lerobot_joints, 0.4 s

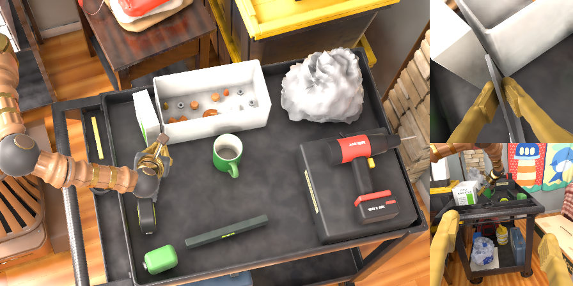R joints 139 58 17 139 64 -34 35, 337 -95 984, 19 98 -7, 92 -20 -32, 100. L joints 109 -1 -56 89 14 -60 -75, 309 574 858, -63 34 -70, 47 88 0, 3. Torso joints 296. Camera 959 453 2438, -36 16 -92, 32 95 4
{"right_j1.pos": 138.9, "right_j2.pos": 58.0, "right_j3.pos": 17.3, "right_j4.pos": 139.0, "right_j5.pos": 63.6, "right_j6.pos": -34.4, "right_j7.pos": 35.3, "right_grip.pos": 100, "left_j1.pos": 109.1, "left_j2.pos": -1.1, "left_j3.pos": -56.1, "left_j4.pos": 88.6, "left_j5.pos": 13.7, "left_j6.pos": -59.6, "left_j7.pos": -74.5, "left_grip.pos": 3, "t1.pos": 295.7}

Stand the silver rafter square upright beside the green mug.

{"right_j1.pos": 138.7, "right_j2.pos": 58.0, "right_j3.pos": 17.3, "right_j4.pos": 139.0, "right_j5.pos": 63.6, "right_j6.pos": -34.4, "right_j7.pos": 35.2, "right_grip.pos": 100, "left_j1.pos": 116.3, "left_j2.pos": -3.0, "left_j3.pos": -60.7, "left_j4.pos": 89.4, "left_j5.pos": 10.2, "left_j6.pos": -63.3, "left_j7.pos": -80.5, "left_grip.pos": 0, "t1.pos": 296.3}
